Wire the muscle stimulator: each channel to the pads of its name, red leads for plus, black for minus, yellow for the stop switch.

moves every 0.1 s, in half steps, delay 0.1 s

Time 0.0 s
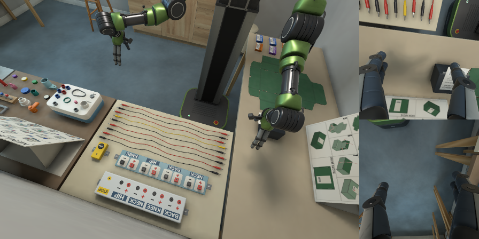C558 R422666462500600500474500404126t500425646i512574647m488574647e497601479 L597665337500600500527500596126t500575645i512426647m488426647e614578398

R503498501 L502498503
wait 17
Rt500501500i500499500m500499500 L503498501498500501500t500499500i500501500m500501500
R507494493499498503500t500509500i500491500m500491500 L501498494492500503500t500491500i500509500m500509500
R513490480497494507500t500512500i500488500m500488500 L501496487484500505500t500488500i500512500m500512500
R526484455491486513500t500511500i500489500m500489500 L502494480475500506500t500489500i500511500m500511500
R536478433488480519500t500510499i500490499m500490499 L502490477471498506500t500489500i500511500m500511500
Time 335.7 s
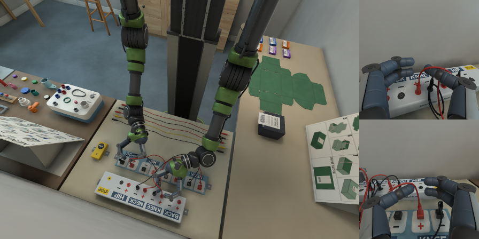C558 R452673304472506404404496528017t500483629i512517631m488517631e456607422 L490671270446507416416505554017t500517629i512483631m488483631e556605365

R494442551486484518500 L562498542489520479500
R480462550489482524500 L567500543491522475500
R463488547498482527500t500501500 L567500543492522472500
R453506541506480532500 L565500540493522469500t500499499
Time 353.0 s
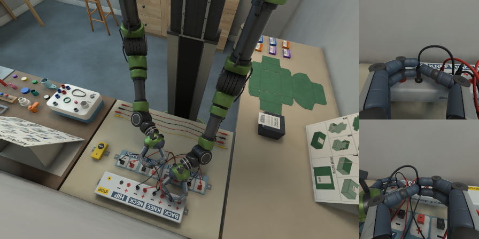C558 R479670295497503400400497503000t500491627i512508631m488509631e455618421 L500683266471506405405504530002t500509628i512490630m488490630e556617369

L506530510
L506528510
hold
L507512507
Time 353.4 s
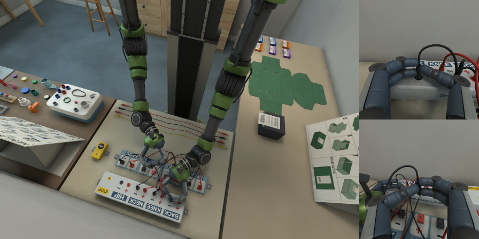C558 R479670295497503400400497503000t500491627i512508631m488509631e455618421 L500685266471505404404504529002t500509628i512491630m488490631e555616366

L506504506t500481485
L505500504t500486490i500511493m500512492
L504498502t500498498i500501498m500502497
Lt500507501i500494500m500494499
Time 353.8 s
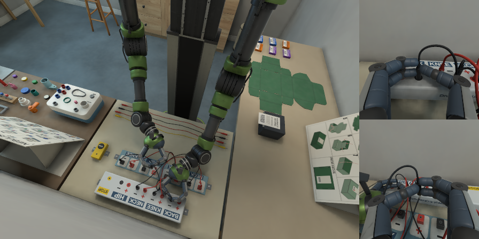C558 R479670295497503400400497503000t500491627i512508631m488509631e455618421 L500685266471507404404504529002t500509628i512491630m488490631e555617368

Lt500508502i500493501m500493500
Lt500508502i500492501m500493500
Li500496501m500497501
L498498501t500501500i500499500
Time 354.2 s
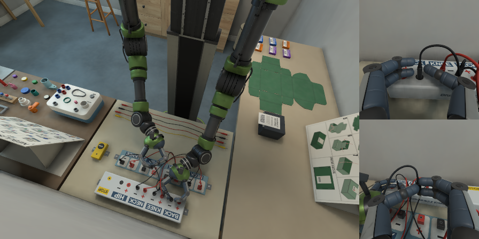C558 R479670295497504400400497503000t500491627i512508631m488509631e455618421 L500685266472507404404504529015t500517629i512485630m488484630e556617368

hold
hold
hold
hold
R509498504 L504488510
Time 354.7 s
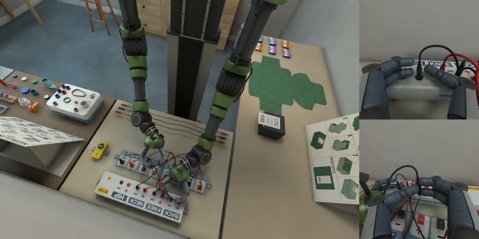C558 R479670295497504400400497503000t500491627i512508631m488509631e455618421 L500685266471507404404504529018t500518629i512483631m488483631e556617368

R518498505 L506476517
R530500507 L512454530
R539502506 L522436538
R548504505 L545434538
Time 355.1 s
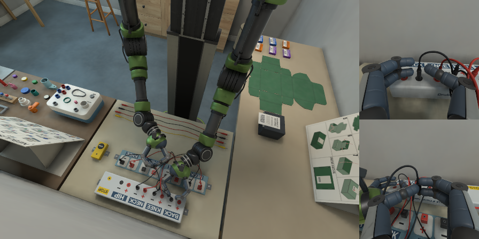C558 R482670295497503400400497503000t500491627i512508631m488509631e454618421 L501680269471507404404504529018t500518629i512483631m488483631e558618374

R552508503 L567442529
R547518496 L589458515
R540528489 L595472504
R527538483 L583484500
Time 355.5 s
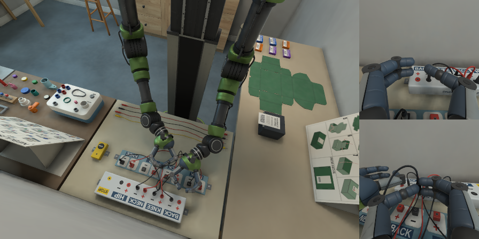C558 R489672296497503400400497503000t500491627i512508631m488509631e454618418 L511671273471507405404504529018t500518629i512483631m488483631e564618389

R516544480 L561492500
R508546483 L535494499
R503542486
R501532490
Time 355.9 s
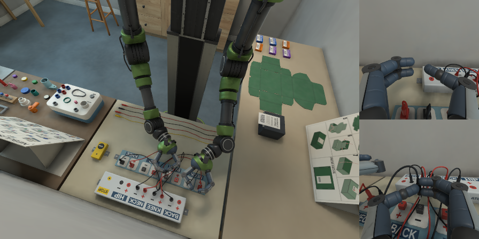C558 R493680292497503400400497503000t500491627i512508631m488509631e457618408 L523669273471507405404504529018t500518629i512483631m488483631e563617393

R499524494
R499514498
hold
hold
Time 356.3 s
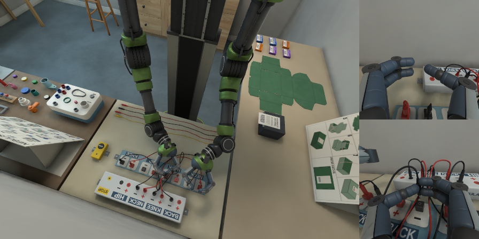C558 R493684291497503400400497502000t500491627i512508631m488509631e459617401 L523669273471507404404504529018t500518629i512483631m488483631e563617393

hold
R499500503500502500500
hold
hold
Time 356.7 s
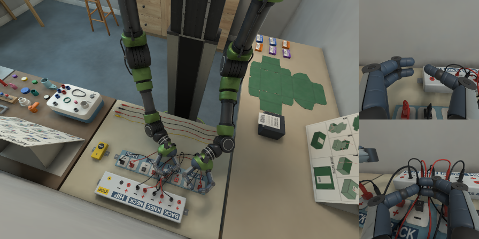C558 R493684291497504400400497503000t500491627i512508631m488509631e459617401 L523669273471507404404504529018t500518629i512483631m488483631e563617393

R501504509496500498500
R502508515492500498500
R500510512
R501508502494500499500
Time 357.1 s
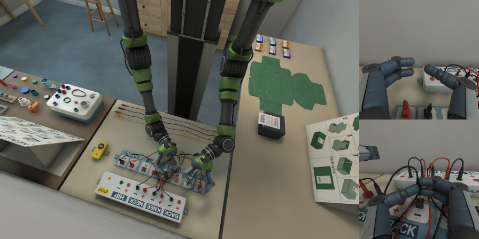C558 R493685292497501400400498503000t500492627i512508631m488509631e460617400 L523669273471507404404504529018t500518629i512483631m488483631e563617393

R499510494
R499510491
R500510496
R500508500
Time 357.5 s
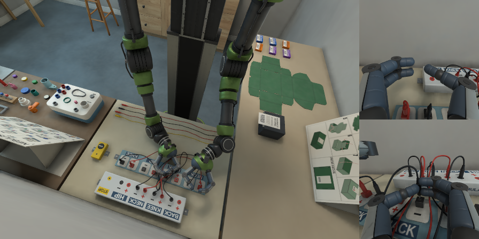C558 R493687291497499400400498503000t500492627i512508631m488509631e462616394 L523669273471507404404504529018t500518629i512483631m488483631e563617393

R499508503
R498508504
L498500501
hold
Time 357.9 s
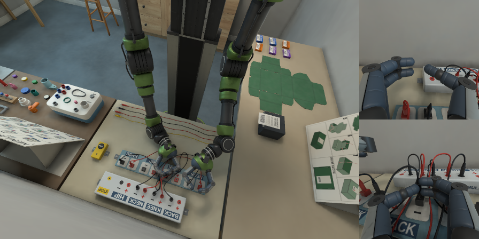C558 R493688291497499400400498503000t500492627i512508631m488509631e463615390 L523669273471507404404504529018t500518629i512483631m488483631e563617393

hold
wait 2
Rt500512491i500489491m500488492
Rt500500499i500500497m500499497
Rt500492503i500507500m500507500
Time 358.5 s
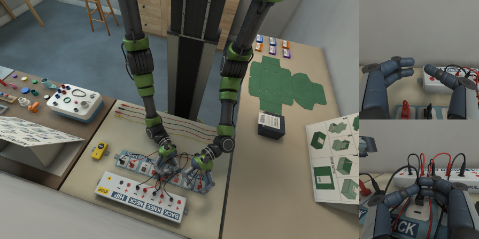C558 R493688291497499400400499503000t500492626i512508631m488509631e464615389 L523669273471507404404504529018t500518629i512483631m488483631e563617393

R499500503t500490503i500509500m500508500
Rt500489504m500508501
Rt500494502m500504501
Rt500499500i500501500m500501500
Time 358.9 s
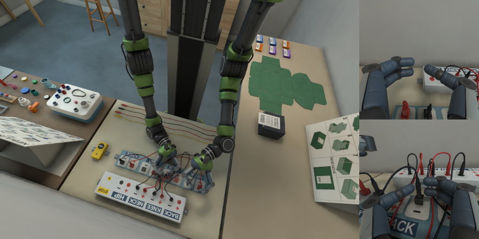C558 R493689291497500400400498503017t500482630i512516630m488516630e463615390 L523669272471507404404504529018t500518629i512483631m488483631e563617393

R501498502502500499500
R502492499508500502500
R500484496514500503500t500501500
R499484498514500503500
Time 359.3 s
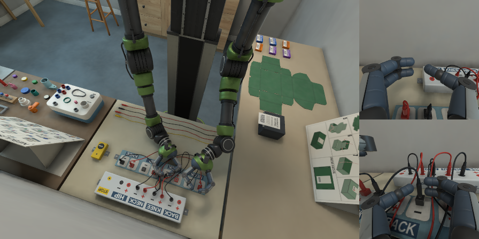C558 R494689291497501400400498503018t500482629i512517631m488517630e463615392 L523669272471507404404504529018t500518629i512483631m488483631e563617393

R497488499
hold
hold
hold
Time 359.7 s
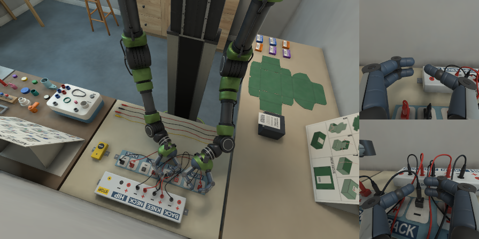C558 R493687291497507400400497503017t500482629i512517630m488517630e460617400 L523669273471507404404504529018t500518629i512483631m488483631e563617393

hold
R500498500t500504500i500496500m500496500
Rt500505500i500495500m500495500
Rt500505500i500495500
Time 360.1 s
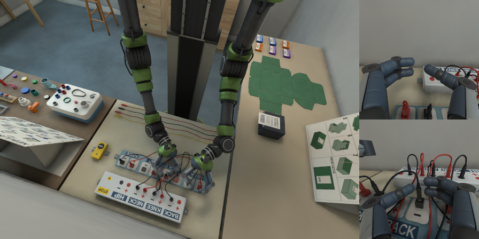C558 R493687290497507400400497503014t500484629i512515631m488515630e460617400 L523669272471507404404504529018t500518629i512483631m488483631e563617393

Rt500505500i500495500m500495500
Rt500505500i500495500m500495500
Rt500500499i500495500m500498500
Rt500501500i500499500m500499500
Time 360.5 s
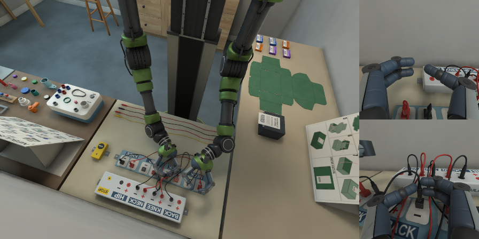C558 R493687290497507400400497503005t500488630i512510631m488511631e460617400 L523669273471507404404504529018t500518629i512483631m488483631e563617393

Rt500510494i500494496m500493496
Rt500518487i500488492m500487492
Rt500522481i500483488m500482488
Rt500520483i500484490
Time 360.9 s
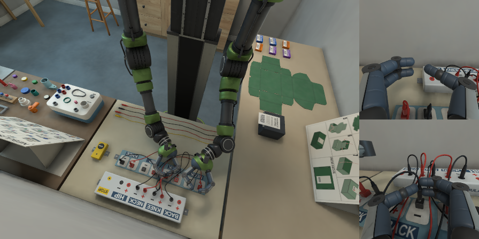C558 R493687290497507400400497503002t500490629i512509630m488510630e460617400 L523669273471507404404504529018t500518629i512483631m488483631e563617393

R499502503t500519485
R499506506m500483489
R498514508
R496520509
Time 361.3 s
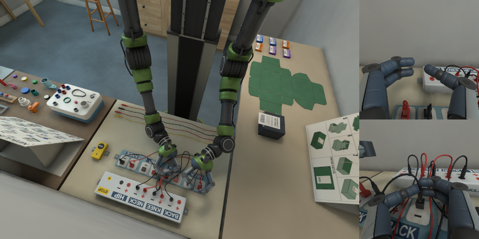C558 R493687290497507400400497503000t500492626i512507629m488510630e460617399 L523669273471507404404504529018t500518629i512483631m488483631e563617393

R496526509
R496528512501500502500
R494526513
hold
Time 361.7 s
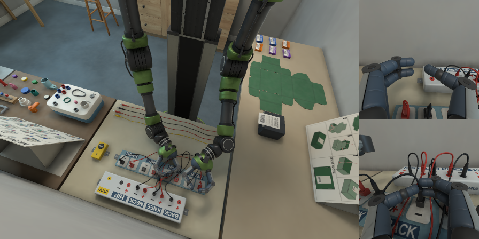C558 R494688290497506400400497503000t500492626i512507629m488511630e461616396 L523669273471507404404504529018t500518629i512483631m488483631e563617393

R493516511
R495508510t500518487i500486491m500483490
R495504508t500512492i500491494m500488493
R496502505t500500499i500501499m500498498
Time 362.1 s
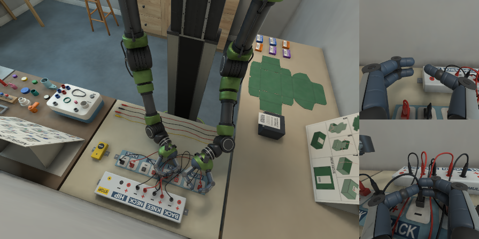C558 R494688290497506400400497503000t500492626i512507629m488511630e461616396 L523669273471507404404504529018t500518629i512483631m488483631e563617393

Rt500492502i500509501m500505500
Rt500491503i500510502m500506500
Rt500491503i500509502m500506500
Rt500494502i500504501
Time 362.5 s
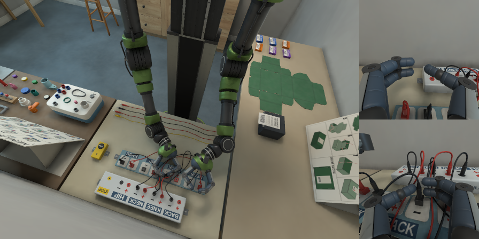C558 R493689290497507400400496503013t500484629i512515630m488515630e461617398 L523669272471507404404504529018t500518629i512483631m488483631e563617393

Rt500498500i500501500m500501500
Rt500501500
hold
Rt500501500 L501498502
R499488503e500490500 L501488502e499490498
R501472502e500472500 L499472503e499474498
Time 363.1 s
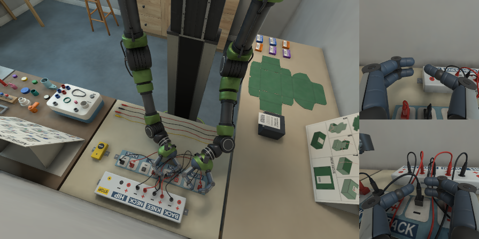C558 R493688290497507400400496503018t500482630i512517631m488517630e461617398 L523669273471507404404504529018t500518629i512483631m488483631e563617393

R499454503e499458503 L499454503e500458500
R499446503e499450503 L499446503e500450500
R499448503e501448497 L499448503e501448497
R499460503e502456492 L499460503e500458496
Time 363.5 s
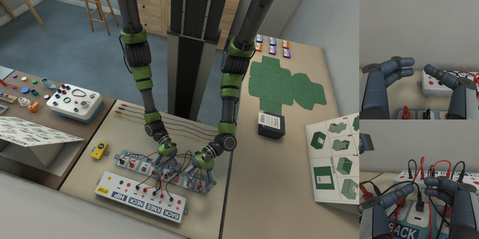C558 R493683290497507400400496503018t500482630i512517631m488517630e460611399 L523664273471507404404504529018t500518629i512483631m488483631e563612393

Re502474492
hold
hold
hold
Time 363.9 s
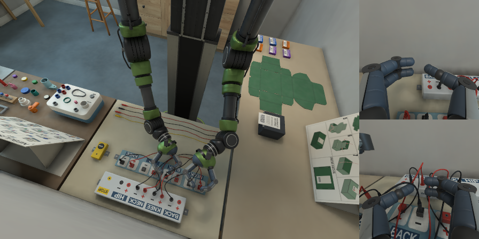C558 R493677290497507400400496503018t500482630i512517631m488517630e461605398 L523658273471507404404504529018t500518629i512483631m488483631e563606393

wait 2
R501488509497498499500t500500499 L503502505501504497500
R501474516492496498500 L505504511499506494500
R497454533484492501500 L509506518498512485500
R491438546478488502500 L510510524496516479500
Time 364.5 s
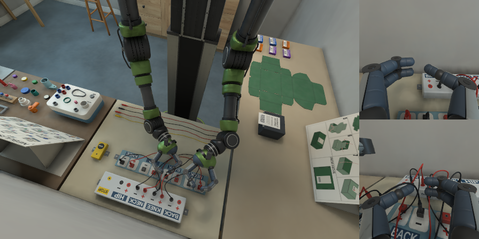C558 R493676291498506400400497502018t500482629i512517631m488517630e460606400 L523659273470507405405505530018t500518629i512483631m488483631e562606393

R471442556478484507500 L514512529497518473500
R450456555479484511500 L515514531499520472500
R425480554485486517500t500500501 L515514531500522469500
R409498550489490521500 L515514528500522469500
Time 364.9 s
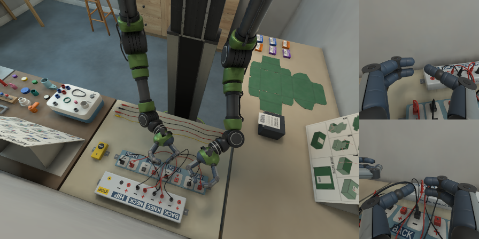C558 R490666299506494400400493495018t500482629i512517631m488517630e456607413 L525661278462510408410519540018t500518629i512483631m488483631e561606395

R401508550496492524500 L515516528501522468500
R399510549502494525500 L515516528503522470500
R399510549505494527500 L514514529504522469500
R399510549509496530500 L514514529504522469500
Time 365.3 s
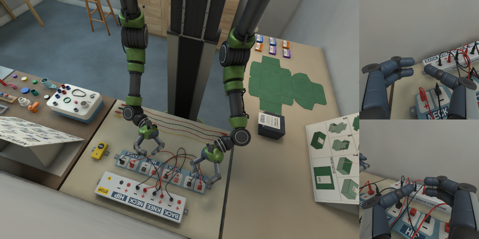C558 R474667308513491401403480489018t500482630i512517631m488517630e457606421 L528664282452519414421534551018t500518629i512483631m488483631e560606397

R399510549515496531500 L515514528506522468500
R399510549518498533500 L514512526506522468500
R401510545521498534500 L513512525507522470500
R404510543524496535500 L512512523507522470500
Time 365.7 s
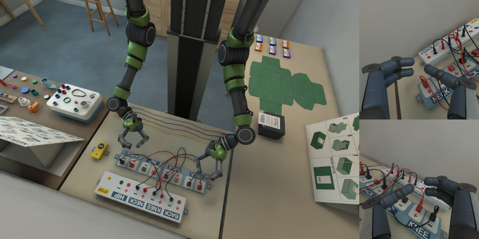C558 R456668316517501401408464484018t500482630i512517631m488517630e463606426 L530667287446530422436546562018t500518629i512483631m488483631e559606398

R411508539528494534500 L512512523507522470500
R416508536530494533500 L512510523509522469500
R424508536532494532500 L512512523509522469500
R430508535534494531500 L512512523509522469500
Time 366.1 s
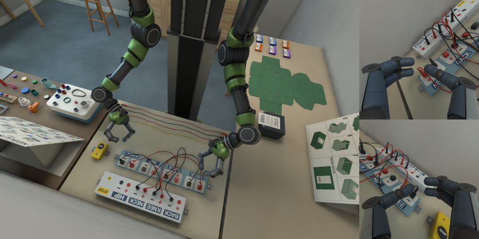C558 R441671324518520404417450474018t500482630i512517631m488517630e467605425 L532669292443544431454553571018t500518629i512483631m488483631e559606398

R442510539535492530500 L512512523509522469500
R455512545536492527500 L514512526510520468500
R470518557538490523500 L520514532511518469500
R481522564539490521500 L527518540513516468500
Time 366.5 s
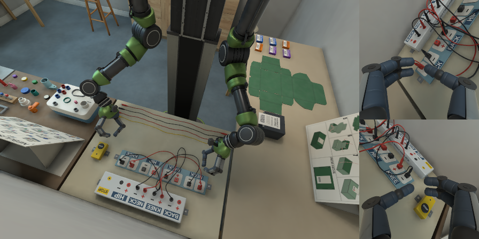C558 R431673330517540410427444461018t500482630i512517631m488517630e468605424 L534672295444556439472556578018t500518629i512483631m488483631e560606397

R490524567541490519500 L537522548516514469500
R492524566541490519500 L541526554519512467500
R494524565541490517500 L546528558522508467500
R493524564541490517500 L547530560522508467500
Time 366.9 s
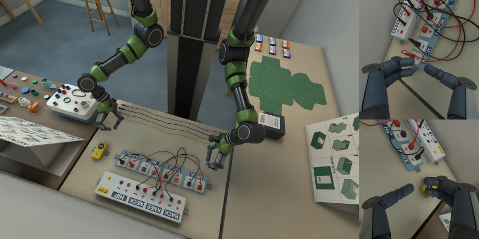C558 R428677341516561423436447444018t500482630i512517631m488517630e471605425 L539675302450571450490553584018t500518629i512483631m488483631e560605399

R494524563541490517500 L547530560522508467500
R493524561541488517500 L548528557522508467500
R493524561541488517500 L547528556522508467500
R492524559541488517500 L546528554523508469500
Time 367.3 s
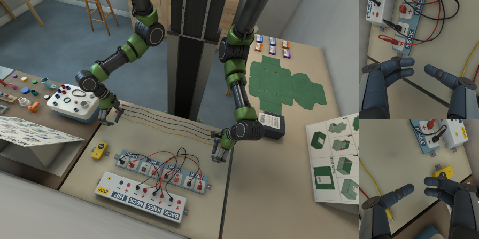C558 R426683353513582444446458427018t500482630i512517631m488517630e471605427 L548682314465586463506541591018t500518629i512483631m488483631e560605401

R493524556541488517500 L543528553524510471500
R492526552541486517500 L540530548527510471500
R494530546542484514500 L537532543527510471500
R495532541542482514500 L533534538525512472500
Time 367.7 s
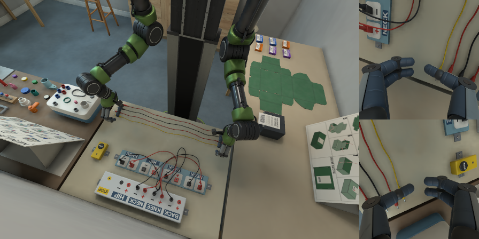C558 R425687364508594466456472415018t500482630i512517631m488517630e469605428 L556687323480595478517526595018t500518629i512483631m488483631e561605401

R493532535541482512500 L529534531526512474500
R494530532538484512500 L524532527524512478500
R494524525531486509500 L518526522520510483500
R497518518521490508500 L512520516515506486500
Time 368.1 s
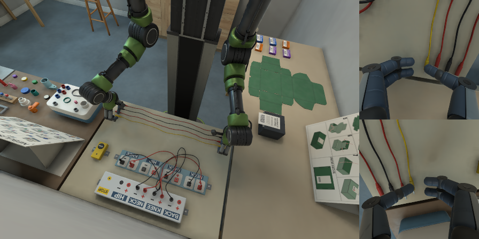C558 R424693371503599490467491406018t500482630i512517631m488517630e464606425 L562693329494600493526508596018t500518629i512483631m488483631e562606397

R499508510512494504500 L508510509
hold
hold
hold
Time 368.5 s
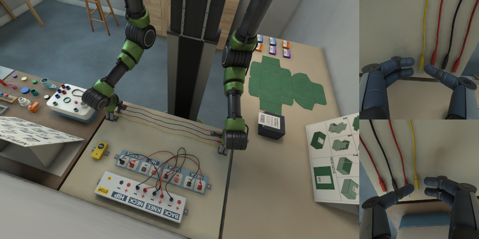C558 R423695373500600500471500404018t500482630i512517631m488517630e462606423 L564695331500600500529500596018t500518629i512483631m488483631e562606394

hold
R499514503 L502514503500502500500
R499528506 L502526503500504500500
R499532506 L502532503
R499526503500502500500 L501528502
